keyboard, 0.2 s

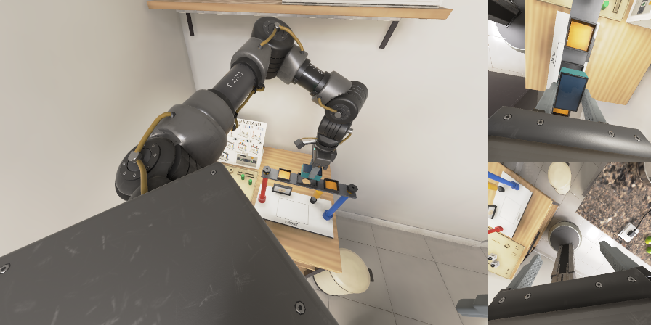R 340 298 -53, 0 100 0, 53 0 -85, 110. L 263 492 395, 0 100 1, 28 0 96, 45. Base. Head 58 49. Camera 834, 0 75 66, 100 0 0

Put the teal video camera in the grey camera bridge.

L> a2 f13 s1 k1 x10
